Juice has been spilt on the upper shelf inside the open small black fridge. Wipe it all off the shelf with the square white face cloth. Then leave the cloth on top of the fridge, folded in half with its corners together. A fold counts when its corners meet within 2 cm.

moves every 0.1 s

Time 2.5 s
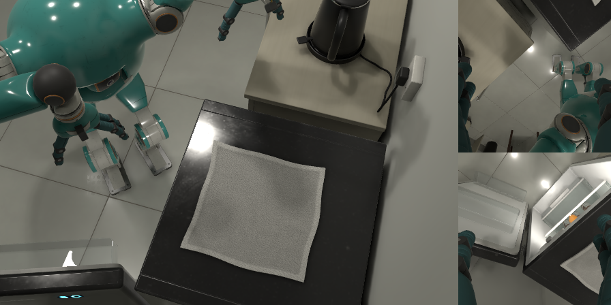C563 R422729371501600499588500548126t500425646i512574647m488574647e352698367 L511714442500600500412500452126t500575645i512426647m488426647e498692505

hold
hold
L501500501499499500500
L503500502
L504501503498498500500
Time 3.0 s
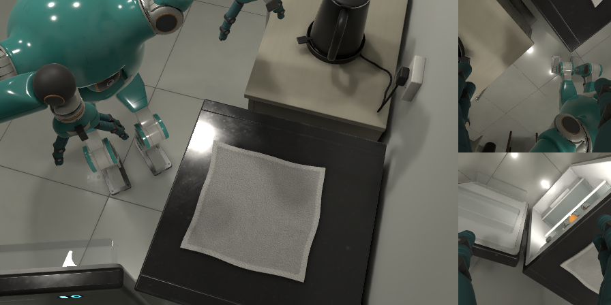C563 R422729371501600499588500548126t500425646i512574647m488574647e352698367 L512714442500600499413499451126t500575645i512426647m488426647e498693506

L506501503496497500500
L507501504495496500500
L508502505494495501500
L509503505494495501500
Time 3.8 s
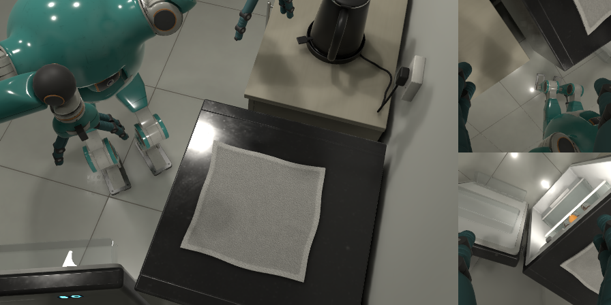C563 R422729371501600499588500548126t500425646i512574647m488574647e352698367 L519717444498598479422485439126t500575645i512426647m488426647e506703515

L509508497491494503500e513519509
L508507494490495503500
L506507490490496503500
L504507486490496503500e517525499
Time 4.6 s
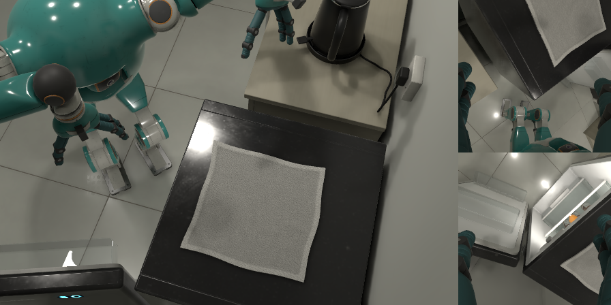C563 R422729371501600499588500548126t500425646i512574647m488574647e352698367 L520721430493586449431459440126t500575645i512426647m488426647e521723514

L483497469490501503500e515516476
L479499469493503503500e513513473
L474504470497507503500e511508469
L470511471502511502500e509505467
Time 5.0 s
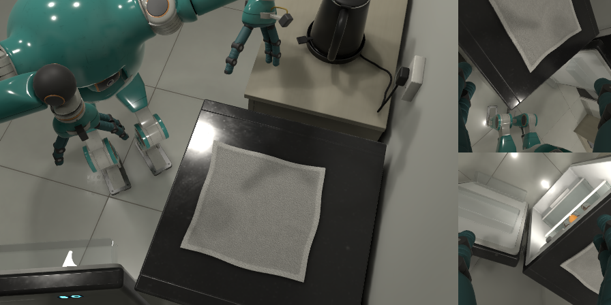C563 R422729371501600499588500548126t500425646i512574647m488574647e352698367 L510722417485581444429452448126t500575645i512426647m488426647e527729502

L467518474506513501500e506501466
L465520477509513500500e503497467
L464520481510513498500e500493467
L465518484510513496500e498490468
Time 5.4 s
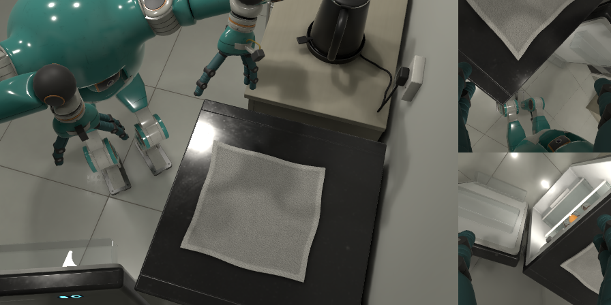C563 R422729371500600499588500548126t500425646i512574647m488574647e352698367 L496730408478587457421458456126t500575645i512426647m488426647e528728487

L465517487510513494500e495486469
L466515490509512493500e493485471
L469514494509511492500e491483474
L472513496509510491500e489480477
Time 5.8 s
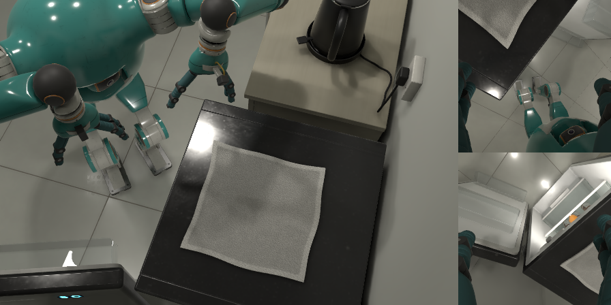C563 R422729371501600499588500548126t500425646i512574647m488574647e352698367 L480738404482596476409475468126t500575645i512426647m488426647e525721474

L474511498509509491500e487478480
L478510500508508490500e486479482
L482509502508506490500e485479484
L485508503507505490500e485480487
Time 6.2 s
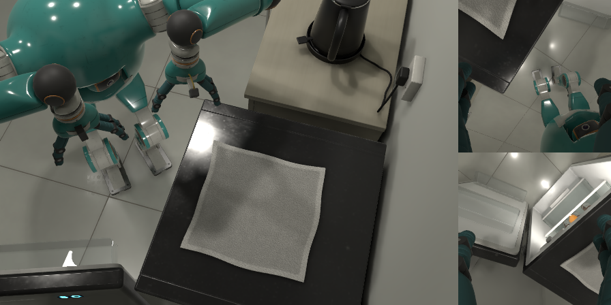C563 R422729371500600499588500548126t500425646i512574647m488574647e352698367 L471742405495599490403493476126t500575645i512426647m488426647e519712466

L488507504506504490500e485480490
L491505504505503491500e486482492
L493504504504503492500e487484494
L495504503504502492500e488486495
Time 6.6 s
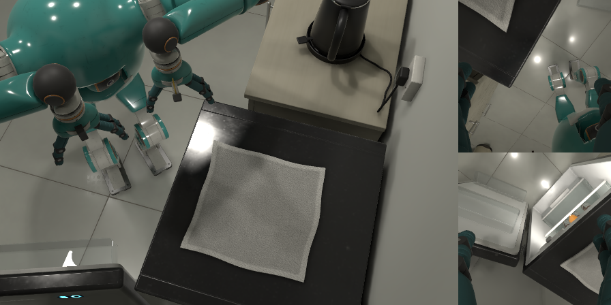C563 R422729371501600499588500548126t500425646i512574647m488574647e352698367 L468744407508600497402508481126t500575645i512426647m488426647e513704462

L496503503504501493500e489487496
L497502503503501495500e491490497
L499501503502501496500
L500501502501500497500e495495499
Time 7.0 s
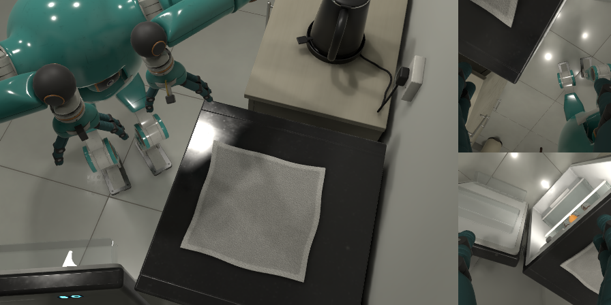C563 R422729371501600499588500548126t500425646i512574647m488574647e352698367 L467745408516599501403516483126t500575645i512426647m488426647e509699460

L500501501501500498500e496495500
L499500500
hold
hold
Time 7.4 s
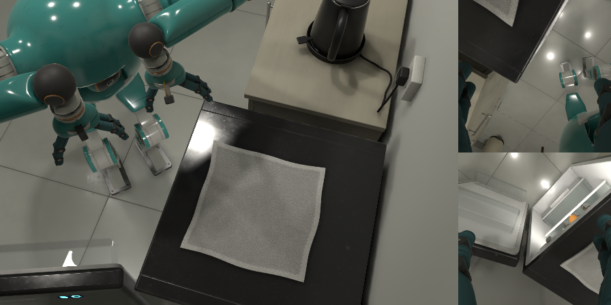C563 R422729371501600499588500548126t500425646i512574647m488574647e352698367 L467745408517598502403517483126t500575645i512426647m488426647e508698460

R503501498500495500500t500503500i500497500m500497500 L500505499500500498500t500497500i500504500m500504500
R506501496500488499500t500512500i500489500m500489500 L500510499500500496500t500488500i500512500m500512500e500505492
R511502494500482499500i500488500m500488500 L499516498501501494500t500488500i500512500m500512500e500508486
R514503493499477498500t500510499i500489499m500489499 L498520496501501492500t500490500i500511500m500511500e497506483
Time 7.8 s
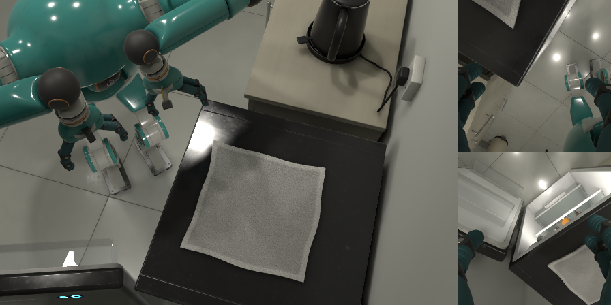C563 R425729369502600500576499565109t500436646i512562647m488562647e355700366 L467750407524597503404524484109t500564646i512438647m488438647e508700457

R514503493499475498500t500507499i500490499m500490499 L498521496501501491500t500493500i500511500m500511500e493502483
R514503492499475498500t500506500i500489500m500489500 L498521496501501491500t500494500i500511500m500511500e492501485
R516503491499475498500t500506500i500488500m500488500 L498522496501501492500t500495500i500511500m500511500e491501484
R518504490499475498500t500506500i500488500m500488500 L498522496501501492500t500494500i500511500m500511500
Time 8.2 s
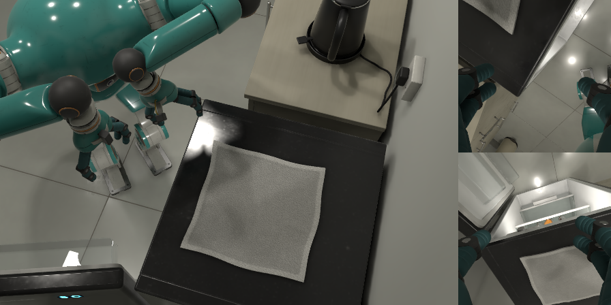C563 R432730365505600499546498589088t500444646i512549647m488549647e360703365 L466760406537593504408537486089t500556646i512451647m488451647e505701450

R520505490499474498500t500508500i500488500m500488500 L498522497501501491500t500493500i500511500m500511500
R521506491500474498500t500508500i500488500m500488500 L498522497501501491500t500492500i500511500m500511500
R522506492500475498500t500509500i500488500m500488500 L498519497501501491500t500491500i500512500m500512500
R522507493499475498500t500509500i500495500m500495500 L498516498501501491500t500491500i500510500m500510500
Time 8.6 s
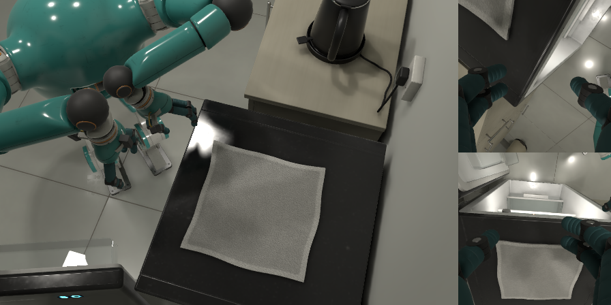C563 R442733362507600502510498600064t500454646i512535647m488535647e368706365 L466768405549587505414550488066t500547646i512464647m488464647e500702442

R521508495497475497500t500509500i500495500m500495500 L497513499501501492500t500491500i500505500m500505500
R520507497496475496500t500510500i500496500m500496500 L497512499501501492500t500491500i500504500m500504500
R518507498494476495500t500501500i500499500m500499500 L496511500501501492500t500489500
R518508499492477493500t500508499i500492499m500492499 L496510500501500493500t500494499i500508499m500508499
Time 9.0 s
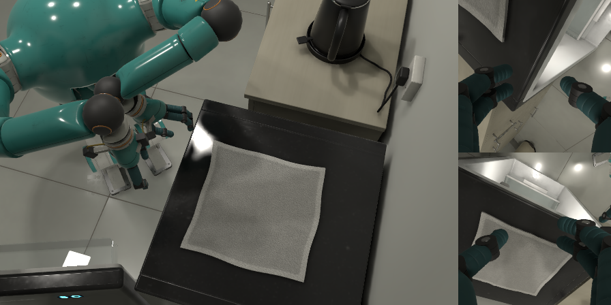C563 R450736360513599498474506596053t500462646i512532647m488532647e374709365 L465773404560580505421560490049t500535646i512469647m488469647e494703435

R523511500492477492500t500503500i500499500m500499500 L495509500501500493500i500501500m500501500e484500488
R529514500492477492500t500505500 L495509501501500493500t500497500i500499500m500499500e482499488
R533516499492477492500t500506499i500497499m500497499 L494508501501500493500t500498500e481498488
R533515499492477492500t500514497i500489498m500489498 L494508501501500493500e480498489
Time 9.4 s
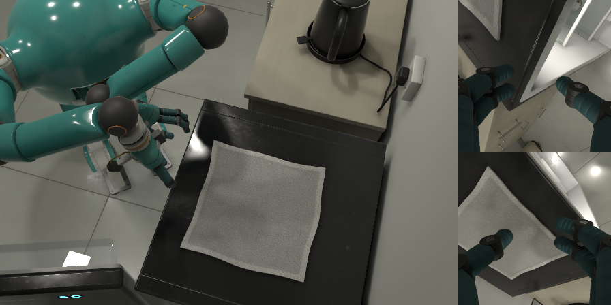C563 R463742360526596493444521580042t500469645i512528646m488528646e378713364 L463777405568573507427568491045t500532646i512470647m488470647e486703429

R532516499492477492500t500501500i500501500m500501500 L493509501501500493500e480499489
R533515499491477492500 L493508502501500493500
R533515499492478492500 L494507502501500493500
R533516499492478492500 L495507502501500493500
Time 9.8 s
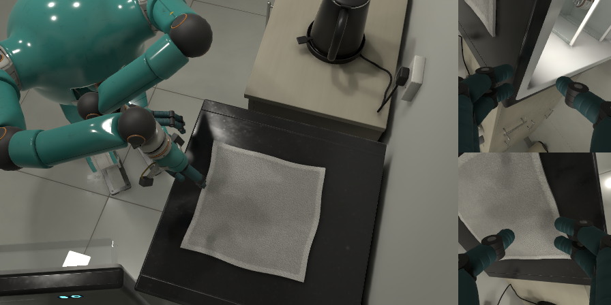C563 R478749359540592493424537554043t500469645i512529646m488529646e383720363 L460780406575565508435576492045t500532645i512470647m488470647e477704424

R533516499492477492500 L495506501501500493500
R532515499492477492500 L494506502501501493500
R532515499492477492500 L494507502501501493500
R532515499492477492500 L494506501501500493500
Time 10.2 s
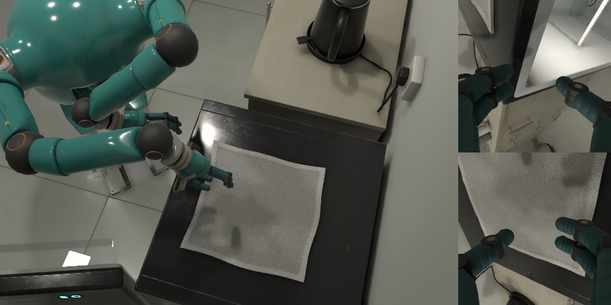C563 R491754359550586497417549525044t500469645i512530646m488530646e390727364 L458782406581558508443582493045t500532645i512470647m488470647e469706419

R529514499492480492500 L495505501501500494500
R525512499493483493500 L496505501501500495500
R519509499495487495500 L497504501500500496500
R513506499497491497500 L498503501500500497500
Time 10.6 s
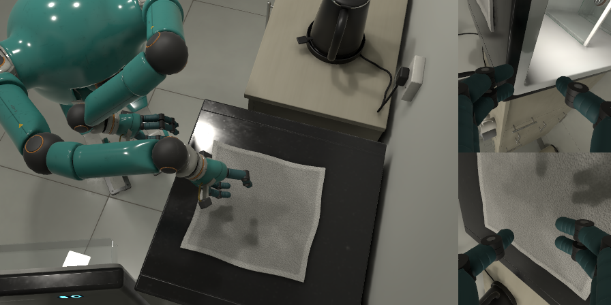C563 R502760359558581504419558496044t500469645i512530646m488530646e397733367 L456784407586550508450586494045t500532645i512470647m488470647e464709416

R506503500
R502501501499498499500
hold
hold
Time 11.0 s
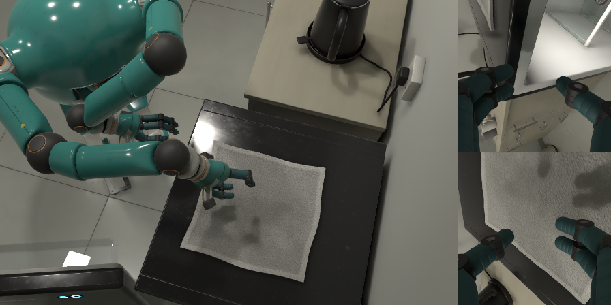C563 R503760359559580505420559493044t500469645i512530646m488530646e398734368 L456785407586550508451587494045t500532645i512470647m488470647e463709416

R500505499
R500511500
R500517500
R500520500
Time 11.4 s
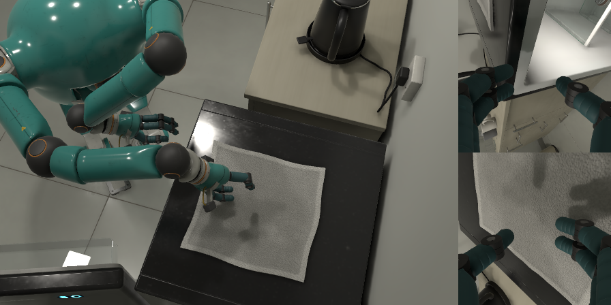C563 R503765359559580505420559493044t500469645i512530646m488530646e397736367 L456785407586550508450587494045t500532645i512470647m488470647e463709416

R499520500
R500517500
R500513500
R500509501
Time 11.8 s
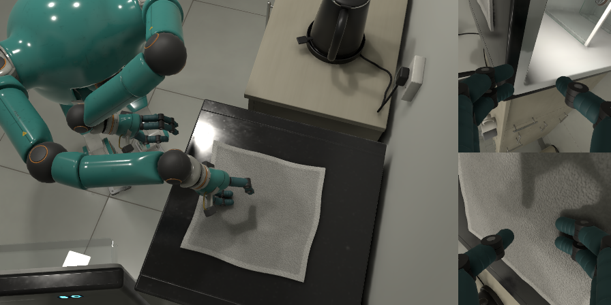C563 R503772359559580505420560493044t500469645i512530646m488530646e396740365 L456785407586550508450587494045t500532645i512470647m488470647e463709416

R500505500
hold
Ri500502501m500502501
Rm500503501
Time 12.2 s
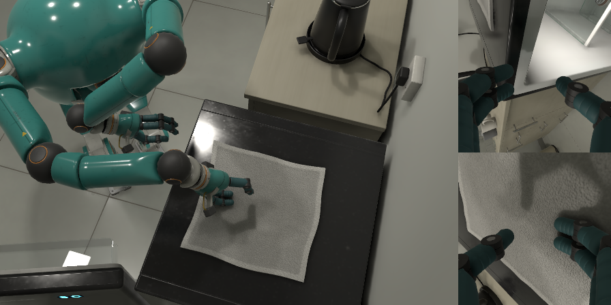C563 R503772359559580504420559493043t500469645i512529646m488528646e396741365 L456785407586550508450587494045t500532645i512470647m488470647e463709416

Ri500503501
Rm500504501
Ri500504501
hold
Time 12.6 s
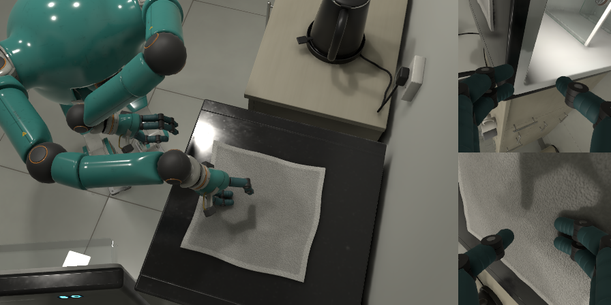C563 R503772359559580504420559493043t500469645i512529646m488529646e396741365 L456785407586550508450587494045t500532645i512470647m488470647e463709416

Rm500505501
Ri500505501
hold
hold
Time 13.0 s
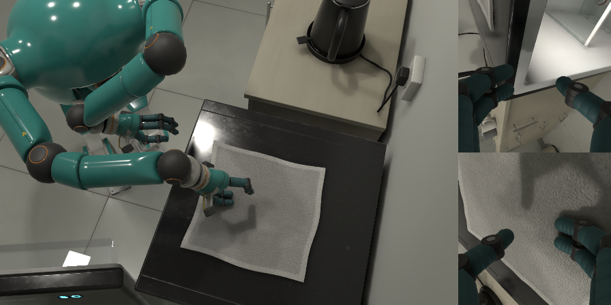C563 R503772359559580504420559493043t500469645i512529646m488529646e396741365 L456785407586550508450587494045t500532645i512470647m488470647e463709416

Ri500505501m500506501
R500503500m500506502
Ri500506501
hold
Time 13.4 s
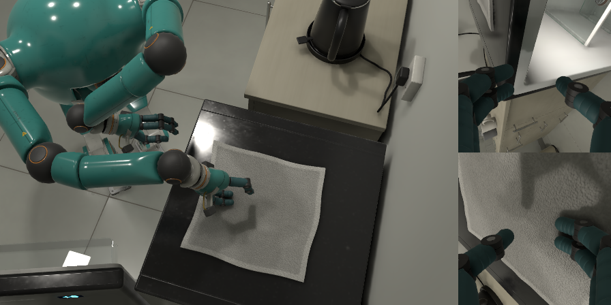C563 R503772359559580504420560493044t500469645i512530646m488530647e396741365 L456785407586550508450587494045t500532645i512470647m488470647e463709416

Rm500506501
hold
Ri500506501
Rm500507501
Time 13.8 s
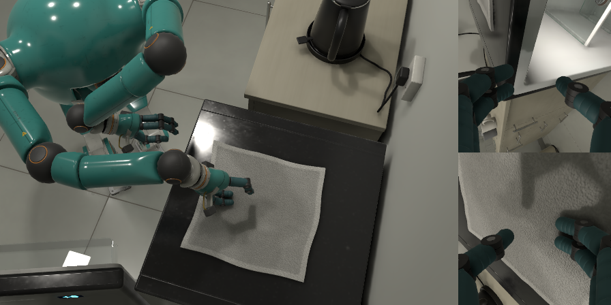C563 R503772359559580504420560493044t500469645i512530647m488530647e396741365 L456785407586550508450587494045t500532645i512470647m488470647e463709416

hold
R500503500
hold
hold
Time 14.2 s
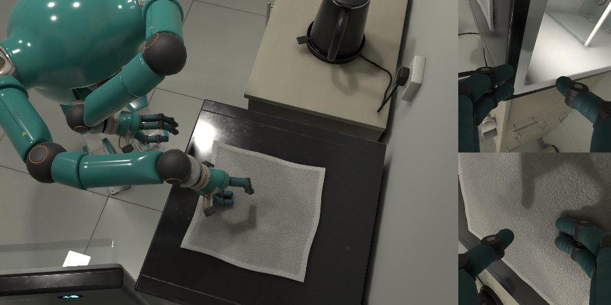C563 R503772359559580504420560493045t500469645i512531647m488530647e396741365 L456785407586550508450587494045t500532645i512470647m488470647e463709416

hold
hold
hold
Rm500507500
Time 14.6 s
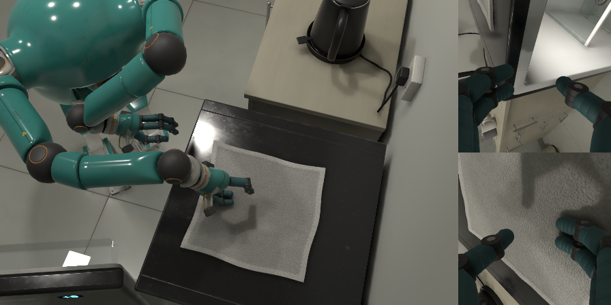C563 R503772359560580504420560493045t500469645i512531647m488530647e396741365 L456785407586550508450587494045t500532645i512470647m488470647e463709416

hold
hold
hold
Rm500506501
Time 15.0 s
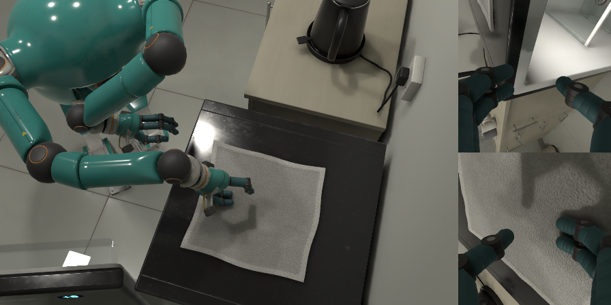C563 R503772359560580504420560493045t500469645i512531647m488531646e396741365 L456785407586550508450587494045t500532645i512470647m488470647e463709416

hold
hold
hold
Rm500505501
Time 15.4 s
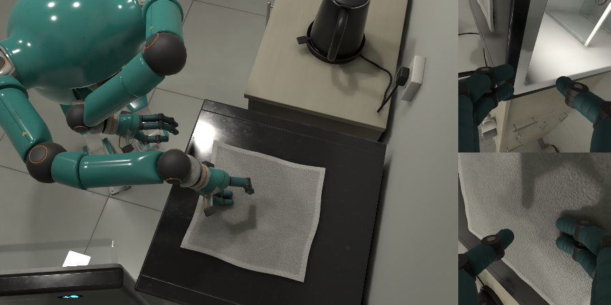C563 R503772359560580504420560493045t500469645i512531647m488531646e396741365 L456785407586550508450587494045t500532645i512470647m488470647e463709416

R500502500
hold
R500503500
hold
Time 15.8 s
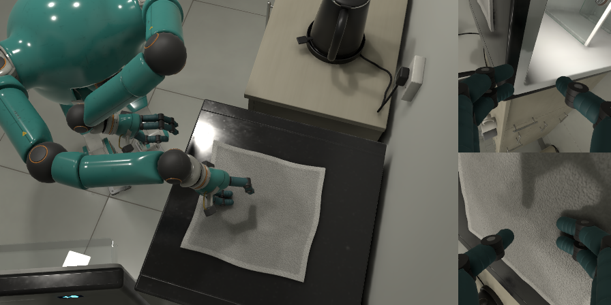C563 R503772359559580504420560493046t500469645i512531647m488531646e396740365 L456785407586550508450587494045t500532645i512470647m488470647e463709416

Ri500504501m500504501
hold
hold
R497503501
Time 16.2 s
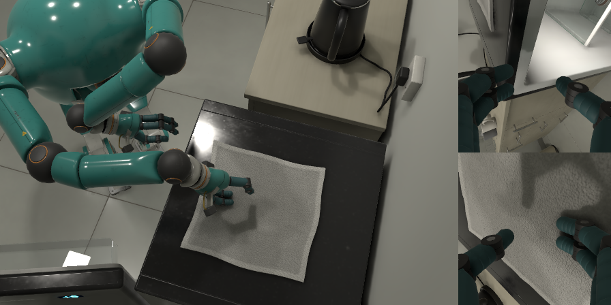C563 R503772359559580504420560493045t500469645i512531647m488531647e396740365 L456785407586550508450587494045t500532645i512470647m488470647e463709416

R492503504
R486503509501501501500m500504501
R481503513
R478503515i500504500m500503501
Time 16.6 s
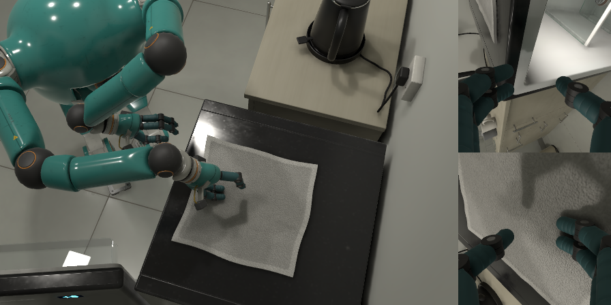C563 R498772362559581504420559494046t500469645i512531647m488531647e390740361 L456785407586550508450587494045t500532645i512470647m488470647e463709416

R476503515i500503500
R475503516501501501500
R476503516
R478503515
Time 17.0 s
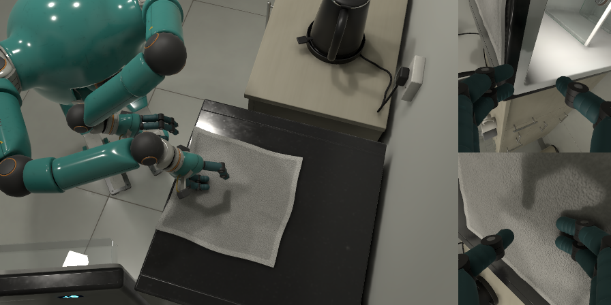C563 R487772370559581504420559495045t500469645i512531647m488530647e381739356 L456785407586550508450587494045t500532645i512470647m488470647e463709416

R480503513
R484503511
R488503508
R493503505
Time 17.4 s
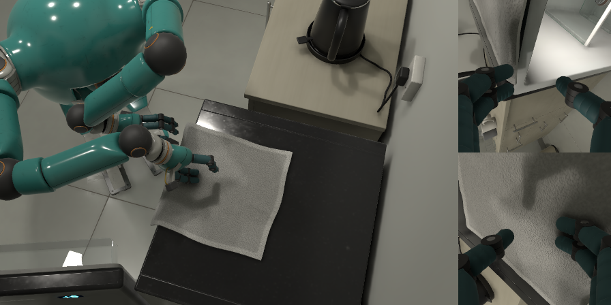C563 R481772374559581504420559495045t500469645i512531647m488530647e375739354 L456785407586550508450587494045t500532645i512470647m488470647e463709416

R496502502
hold
hold
hold
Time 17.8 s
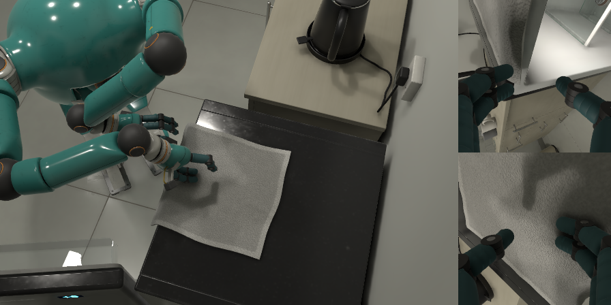C563 R481772374559581504419559495045t500469645i512531647m488530647e375739354 L456785407586550508450587494045t500532645i512470647m488470647e463709416

R500492500500502499500m500504500
R497482499500504498500
R486478495500507495500i500501500m500501500
R474481491499511491500i500498500m500498500
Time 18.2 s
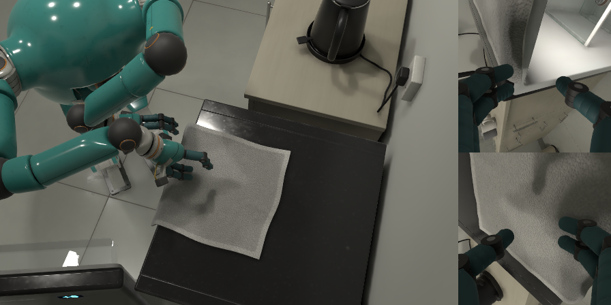C563 R478766373562579500421562500048t500469645i512533647m488534647e371736353 L456785407586550508450587494045t500532645i512470647m488470647e463709416

R463489486499513489500i500497500m500497500
R456497484499514489500
R455506482498514488500
R457514482498514488500
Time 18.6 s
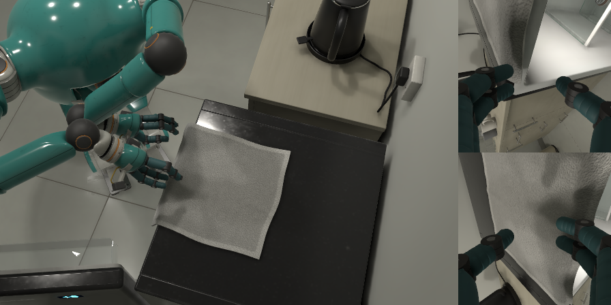C563 R458765365574564482437576514045t500469645i512531647m488531647e349738350 L456785407586550508450587494045t500532645i512470647m488470647e463709416

R462524482497514489500e453517501
R468530482496513490500
R475531485497511492500
R481527488498509493500
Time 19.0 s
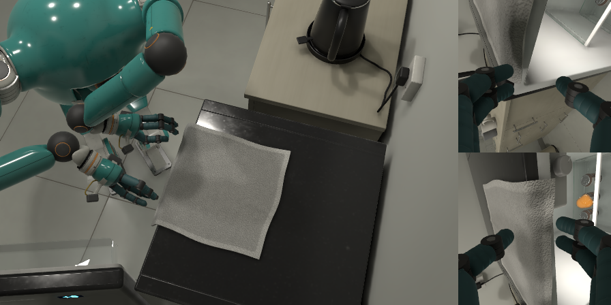C563 R446777357578552466452585521045t500469645i512531647m488531647e331747350 L456785407586550508450587494045t500532645i512470647m488470647e463710416

R485522490498507494500
R490515493498505496500
R495508496
R499503499499501500500
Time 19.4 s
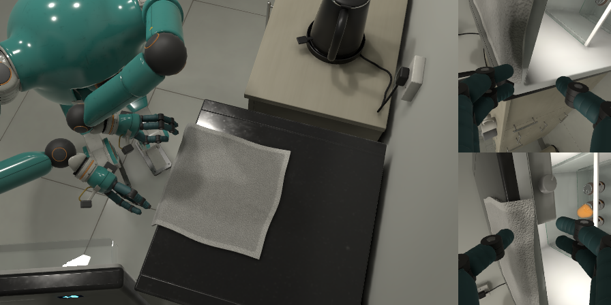C563 R442782355578548460458588522045t500469645i512531647m488531647e326754351 L456785407586550508450587494045t500532645i512470647m488470647e463710416

R500500500500501500500
hold
hold
R503502497 L505498501
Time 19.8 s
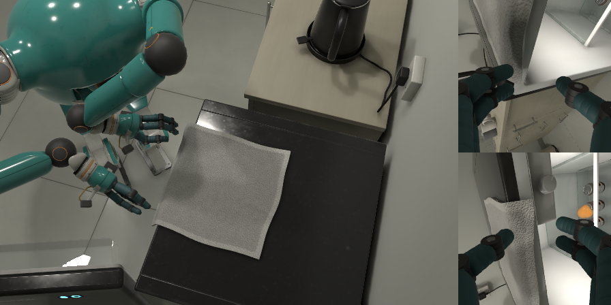C563 R442782355578548459458588522045t500469645i512531647m488531647e326754351 L456784407586550508450587494045t500532645i512470647m488470647e463710416

R507503494 L511497502
R511504492e508501498 L519495502
R514505490e513501498 L523495502
R516504490 L523496503
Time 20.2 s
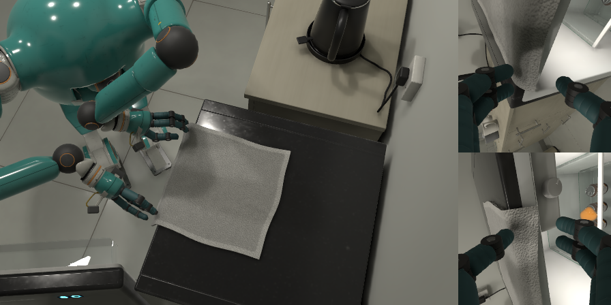C563 R447784351578548459458588522045t500469645i512531647m488531647e330755351 L464783408586550508450587494045t500532645i512470647m488470647e469707419

R515502491 L520498502
R512500493 L514499501
R509501495 L510500501
L505500501
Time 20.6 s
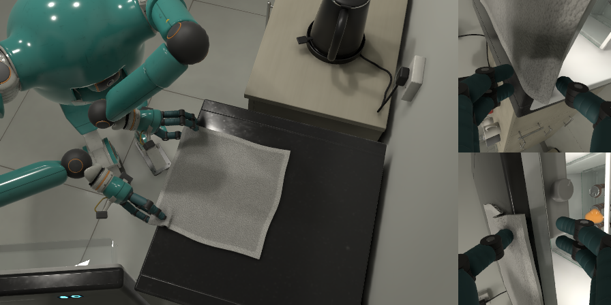C563 R452784348578548459458588522046t500468645i512531647m488531647e334756350 L470782408586550508450587494045t500532645i512470647m488470647e475706421

L502500500
R500500500
L500500500
Rt500501501
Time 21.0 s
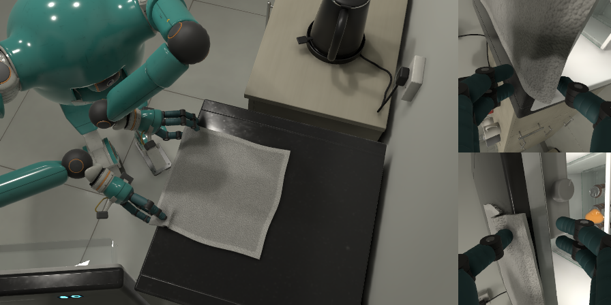C563 R452784348578548459458588522046t500468645i512531647m488531647e335756350 L470782408586550508450587494045t500532645i512470647m488470647e476706421

hold
hold
hold
R499500500t500507499i500494499m500494499 L499498500t500495500i500505500m500505500
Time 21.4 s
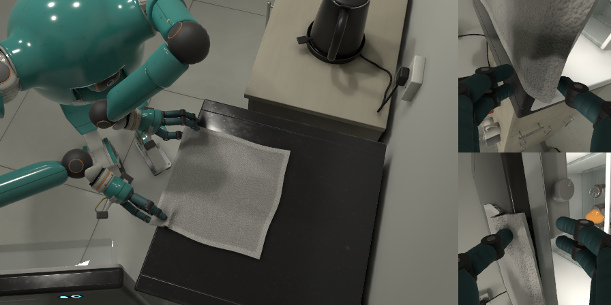C563 R452784348578548459458588522046t500468646i512531647m488531647e335756350 L470782409586550508450587494045t500532645i512470647m488470647e476706421

R498498500t500514499i500487499m500487499 L498496500t500488500i500512500m500512500
R498498501i500488500m500487500 L498495500t500488500i500512500m500512500
R498499501t500506498i500497499m500497499 L498495499t500496499i500503499m500503499
R498500501t500517494i500491497m500490497 L498495499t500487495i500511496m500511496
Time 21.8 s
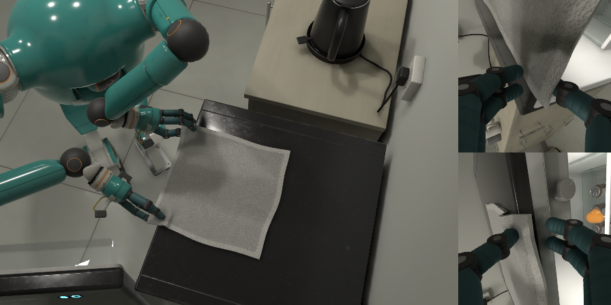C563 R451782348578547459458588522028t500474646i512520646m488520647e334756350 L470780408586550508450587494024t500521645i512480647m488480647e475705422

R498499501t500506498i500498499m500497499 L498496499t500496499i500504499m500504499
R498499501t500516495i500490497m500489497 L498497500t500487496i500510497m500510497
R498500501t500524489i500484494m500484494 L498498500t500482492i500514495m500514495
R498499501t500528486i500481492m500481492 L498499500t500501501i500500501m500500501
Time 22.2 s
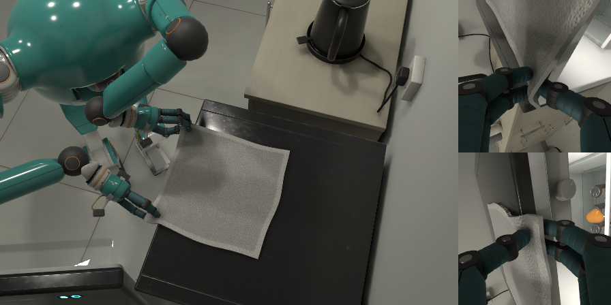C563 R450782349578548459458588522000t500492640i512507642m488506642e333755350 L469779408586550508450587494000t500506640i512491643m488491643e475705422

R499499501t500519491i500487495m500487495 L498500499t500503503i500499502m500499502
Rt500508498i500493499m500494499 Lt500505503i500497502m500497502
Rt500503500i500497500m500498500 Lt500502502
Rt500500501i500499501m500500501 Lt500502501i500499501m500499501
